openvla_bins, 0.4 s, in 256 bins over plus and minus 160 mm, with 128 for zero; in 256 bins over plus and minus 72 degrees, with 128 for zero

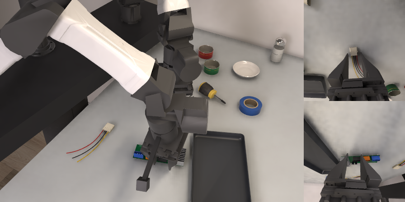R 25 149 840, 14 48 87, -92 -27 30, 37. L 12 1 1014, -2 73 68, -9 -68 73, 36. Camera 700, 0 -74 -67

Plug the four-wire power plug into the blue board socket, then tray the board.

127 130 131 128 128 128 126 128 129 130 128 128 128 122
